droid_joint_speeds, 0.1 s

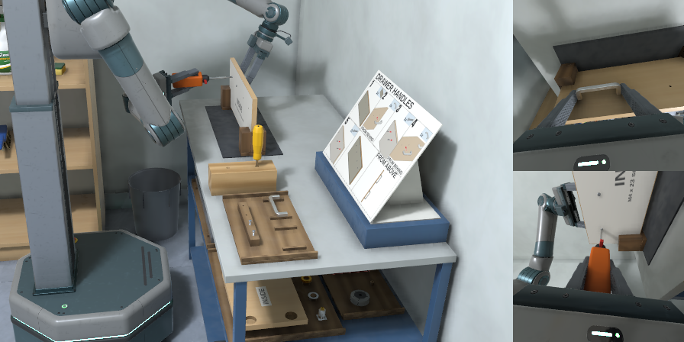R joints 28 -2 -105 94 -72 -77 15, 405 261 141, 86 49 14, 2 23 -97, 42. L joints 82 31 -99 80 104 -92 -131, 576 205 147, -42 0 -91, 1 -100 0, 105. Torso joints 754. Base. Camera 160 -1990 902, 19 87 -45, 98 -20 3

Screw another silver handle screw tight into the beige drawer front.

[-0.07, -0.01, -0.03, 0.01, -0.05, -0.04, -0.03, 0.75, 0.02, -0.05, -0.01, -0.07, -0.08, -0.04, -0.17, 0.25, 0.000, 0.000, 0.000, 0.00]
